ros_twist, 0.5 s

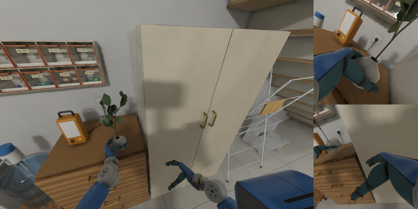R 399 -181 893, 25 80 -55, 96 -30 0, 96, tips 15 -12 123, 21 106 124, 4 106 125. L 649 55 959, 75 -62 -22, -64 -77 0, 78, tips 14 5 124, 21 -88 125, 3 -87 126. Base. Head -18 30. Camera 139 -28 1496, 82 -27 -50, -31 -95 0

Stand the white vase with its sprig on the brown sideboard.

right_twist: {linear: {x: 0.000, y: -0.001, z: 0.000}, angular: {x: 0.00, y: 0.00, z: 0.00}}
right_gripper: {position: 0.096}
right_thumb: {thumb_x: 0.000, thumb_y: 0.000, thumb_z: 0.000}
right_index: {index_x: 0.000, index_y: 0.000, index_z: 0.000}
right_middle: {middle_x: 0.000, middle_y: 0.000, middle_z: 0.000}
left_twist: {linear: {x: 0.101, y: -0.015, z: -0.080}, angular: {x: 0.01, y: 0.01, z: -0.02}}
left_gripper: {position: 0.063}
left_thumb: {thumb_x: 0.000, thumb_y: 0.000, thumb_z: 0.000}
left_index: {index_x: 0.000, index_y: 0.000, index_z: 0.000}
left_middle: {middle_x: 0.000, middle_y: 0.000, middle_z: 0.000}
cmd_vel: {linear: {x: 0.000, y: 0.000}, angular: {z: 0.000}}
head: {pan: 0.00, tilt: 0.00}
